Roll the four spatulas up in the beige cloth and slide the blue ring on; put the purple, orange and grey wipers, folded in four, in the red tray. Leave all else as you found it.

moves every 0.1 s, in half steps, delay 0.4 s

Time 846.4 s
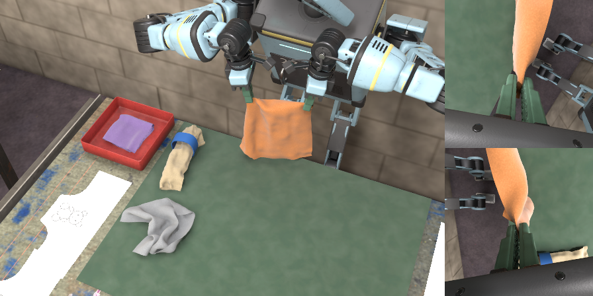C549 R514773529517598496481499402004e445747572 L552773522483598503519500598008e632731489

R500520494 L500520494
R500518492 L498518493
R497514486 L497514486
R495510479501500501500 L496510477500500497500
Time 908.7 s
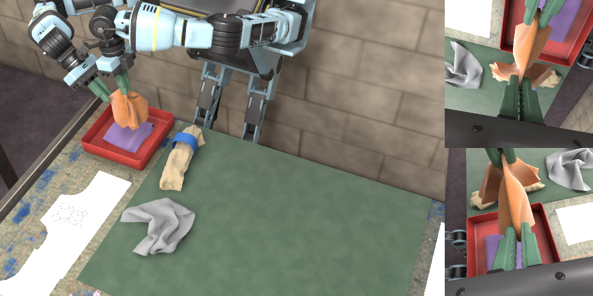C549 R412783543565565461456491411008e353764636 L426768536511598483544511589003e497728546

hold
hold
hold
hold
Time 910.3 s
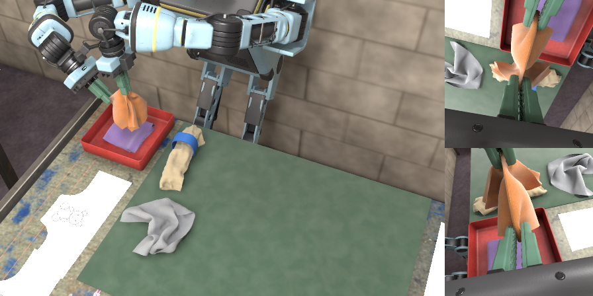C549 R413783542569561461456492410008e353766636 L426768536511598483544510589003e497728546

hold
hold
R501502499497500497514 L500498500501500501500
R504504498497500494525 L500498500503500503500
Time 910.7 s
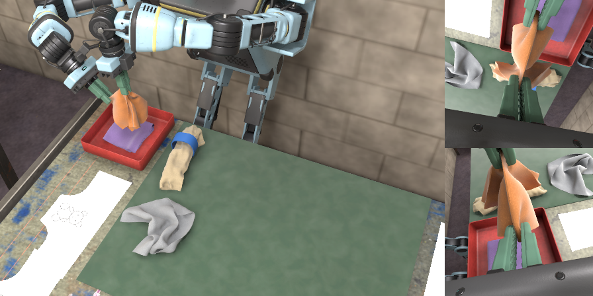C549 R413783542569561461456492410008e353766636 L426768536511598483544510589003e497728546

R504504498497498494500 L500500500502500504500
R504502498497498494519 L500502500502500504500
R506502497496500493500 L500500500503500503500
R506502497497500492500 L500500500503500503500
R510504495495500487500 L500500500503500506500
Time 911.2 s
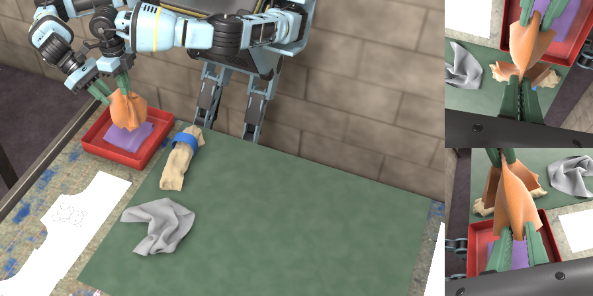C549 R413784542570559460456491411026e353767637 L426768536510598484544510589003e497728546

R514508491491498483504
R517510491489498482500 L500500500503500503500
R517510491491498480500 L500500500502502504500
R518510492491498480500 L500500500502502504500
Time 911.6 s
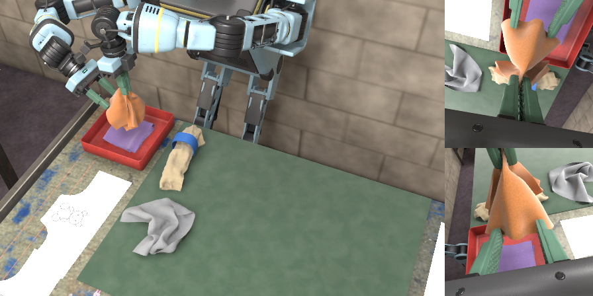C549 R414784542573555459457492410045e353769637 L426768536507599485543510590003e498728544

R515508492491500483500 L501500501503500503500
R507504496494500489500 L501500501503500503500
hold
hold
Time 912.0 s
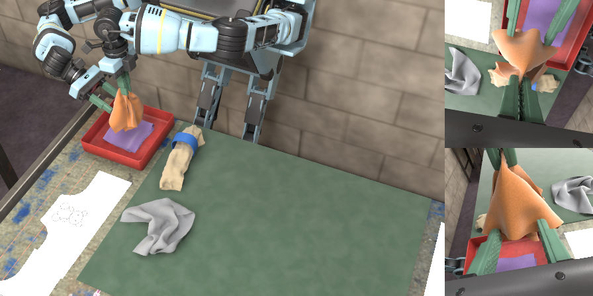C549 R418786540580541457457491410049e354776637 L426768536504599487544510589003e500729543

hold
hold
hold
hold
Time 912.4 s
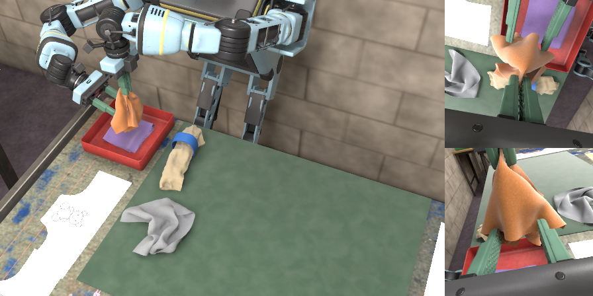C549 R420787539584532456456491410049e355781637 L427768536502599488544510589003e502729542

hold
hold
hold
R500500500500500500511
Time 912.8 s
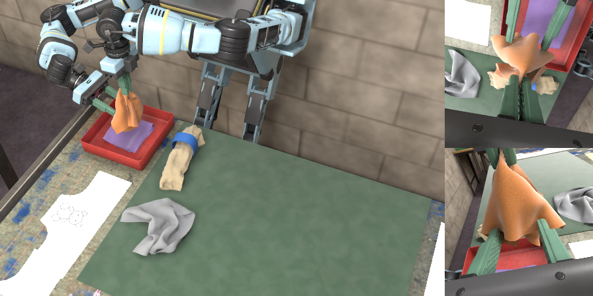C549 R420787539584532456456491410049e355781637 L427768536502599488544510589003e502729542

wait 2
R503500500
R503500500500500500510
hold
R500500500500500500510
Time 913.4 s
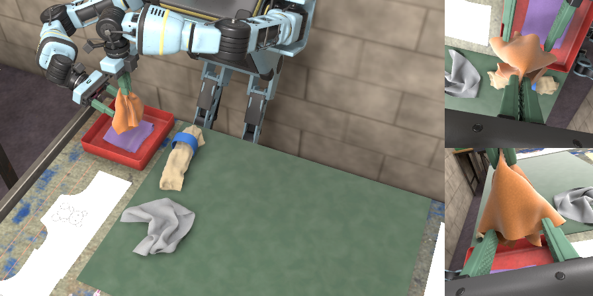C549 R420787539584532456456491410060e355781637 L427768536502599488544510589003e502729542

hold
R500498500
R504498498
R511498494e501494493
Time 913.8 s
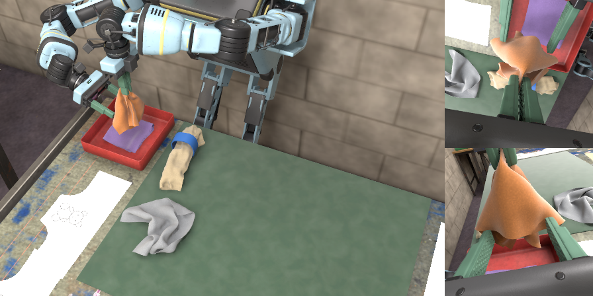C549 R420787539584532456456491410077e355781637 L427768536502599488544510589003e502729542

R514498491500500497500e502496489
R514498491498500496500
R512498493
R512496493497498497500
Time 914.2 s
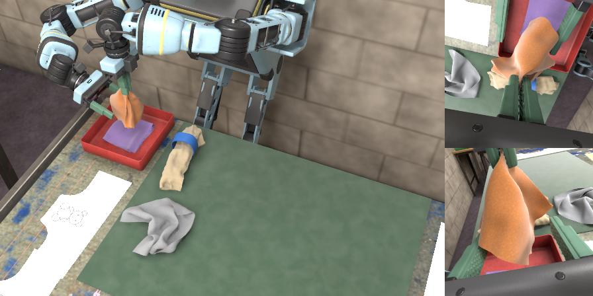C549 R421787539584532456456491411080e355781637 L427768536502599488544510589003e502729542

R510498495
R504500498
hold
hold
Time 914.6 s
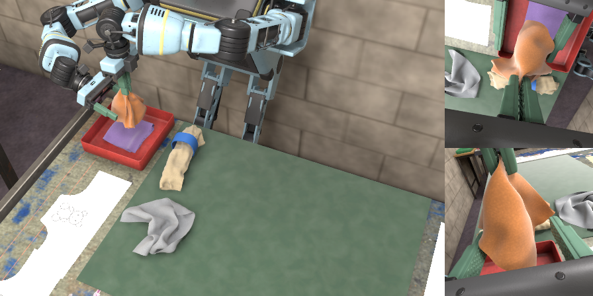C549 R424786537585530456456491410080e355781635 L427768536502599488544510589003e502729542

hold
hold
hold
R482494513506504503493 L510492493504498504500
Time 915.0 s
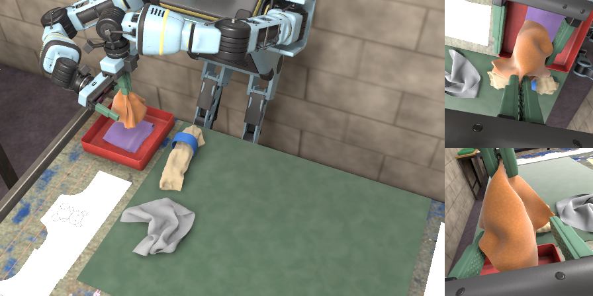C549 R425786536585529456457491410080e356781634 L427768536502599488544510589003e502729542

R466486528510506507485 L519484485509496508500
R460482534512506508500 L523480481513494509500
R460484534512506508493 L524482484513494509500
R459484533510506510500e487466537 L522482482512496508500
R459484533510506510492e489466539 L522482482512496508500
R460484534512504508500 L524482484512494508500
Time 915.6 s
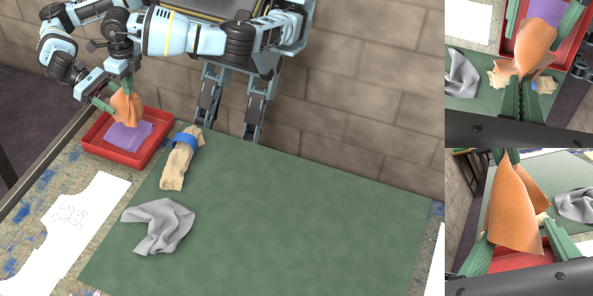C549 R420784540583534455454494411065e354779638 L429765534498600492541508591003e505729539

R463484531510504507500 L522482482510494510500
R478490518507504504500 L512490490
R493498507 L503496497504500501500
L500500500
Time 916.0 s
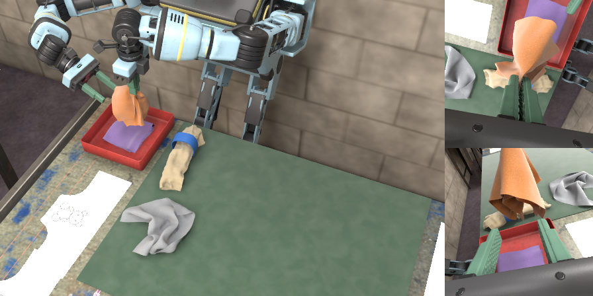C549 R411781548578543454450498413050e351772646 L434761530491600501537503593003e512729535

L500500500500500500500
hold
hold
B500502500
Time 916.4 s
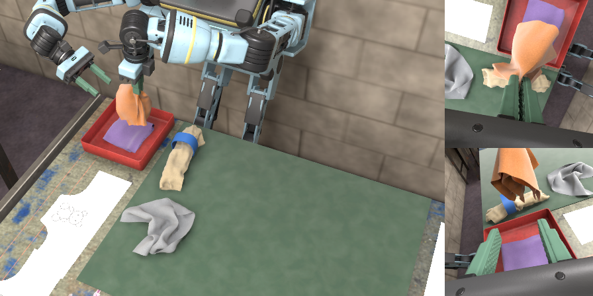C549 R407779551576547455448500414050e350769651 L437759528487599505536500593003e517730532

B500505500
B500510500
B500515500
B500519500
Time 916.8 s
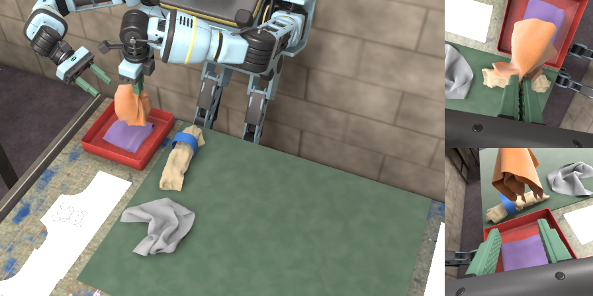C549 R407779551576547455448500414050e350769651 L437759528487599505536500593003e517730532

B500522500
B500525500
B500529500
B500531500
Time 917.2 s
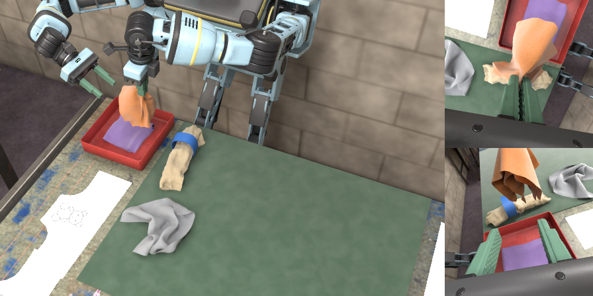C549 R411779549576547455448500414050e354769649 L441759526487599505536500593003e520730531

B500534500
B500536500
B500536500
B500536500
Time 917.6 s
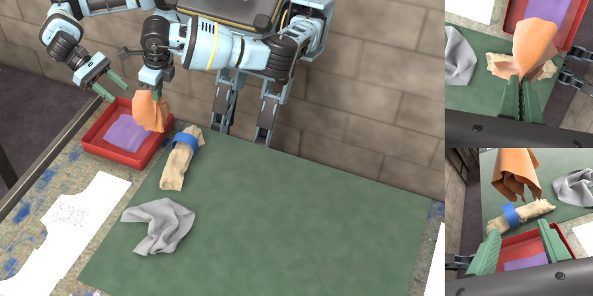C549 R422779544576547455448500414050e364769644 L452759521487599505536500593003e530730526

B500536500
B500536499
B500536499
B500534500
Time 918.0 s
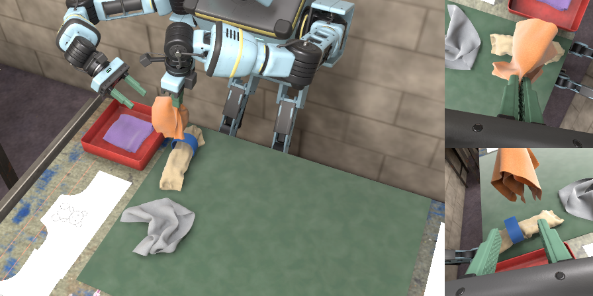C549 R436779537576547455448500414050e378769637 L466759514487599505536500593003e544730519

B500532500
B500529500
B500526500
B500522500
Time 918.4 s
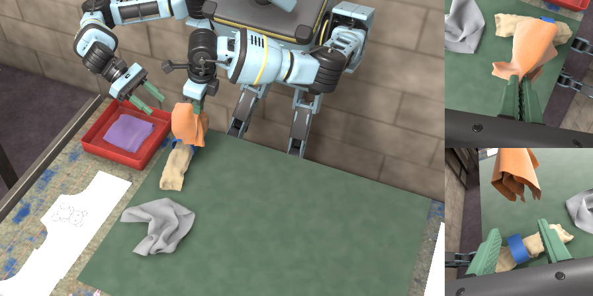C549 R451779530576547455448500414050e393769631 L480759507487599505536500593003e559730512

B500518500
R497500500 B500514500
B500510500
B500506500
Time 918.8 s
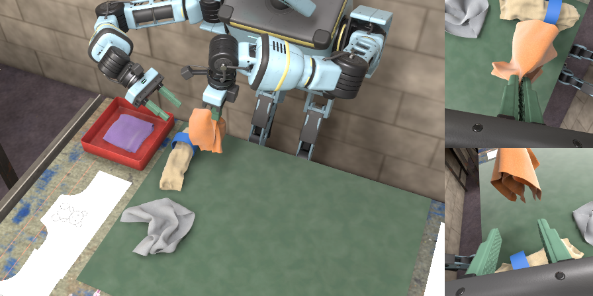C549 R462779524576547455448500414050e405769625 L492759501487599505536500593003e571730506

hold
hold
hold
hold
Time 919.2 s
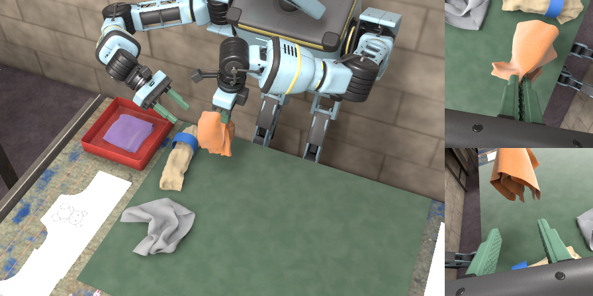C549 R467779522576547455448500414050e411769622 L497759499487599505536500593003e577730503

hold
hold
R506500500500502500500 L503500494500488500500
R508500500501506501500 L508500488500476500500
